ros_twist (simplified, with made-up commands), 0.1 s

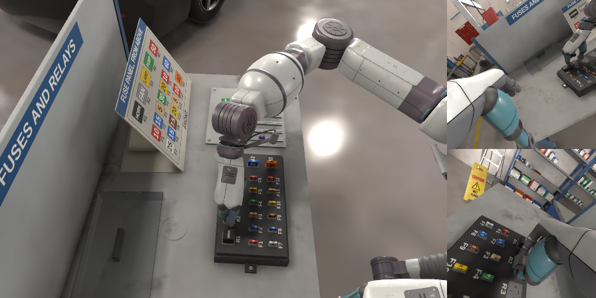R 727 -62 63, 1 3 -100, 16 99 4, 12, tips 20 36 153, 23 82 154, 9 55 79. L 501 248 288, 0 0 -100, -100 0 0, 119, tips 22 14 152, 30 -130 154, 6 -130 154. Camera 740 411 905, 1 -63 -77, -100 -4 1

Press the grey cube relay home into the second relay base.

right_twist: {linear: {x: 0.007, y: -0.012, z: 0.080}, angular: {x: 0.00, y: 0.00, z: 0.00}}
right_gripper: {position: 0.012}
right_thumb: {thumb_x: 0.000, thumb_y: 0.000, thumb_z: 0.000}
right_index: {index_x: -0.001, index_y: 0.012, index_z: -0.006}
right_middle: {middle_x: 0.000, middle_y: 0.000, middle_z: 0.000}
left_twist: {linear: {x: 0.000, y: 0.000, z: 0.000}, angular: {x: 0.00, y: 0.00, z: 0.00}}
left_gripper: {position: 0.119}
left_thumb: {thumb_x: 0.000, thumb_y: 0.000, thumb_z: 0.000}
left_index: {index_x: 0.000, index_y: 0.000, index_z: 0.000}
left_middle: {middle_x: 0.000, middle_y: 0.000, middle_z: 0.000}
